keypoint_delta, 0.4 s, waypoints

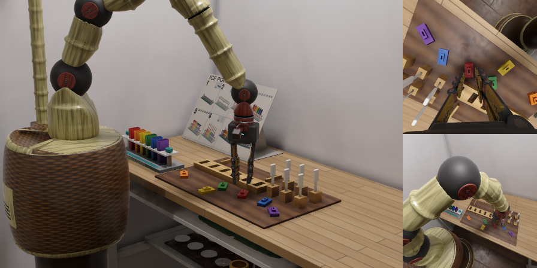R 132 692 1912, 0 100 1, -96 0 28, 28. Base. Camera 767, 0 28 96, 100 0 0

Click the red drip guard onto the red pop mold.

R502507497502499498502500498 B500500500
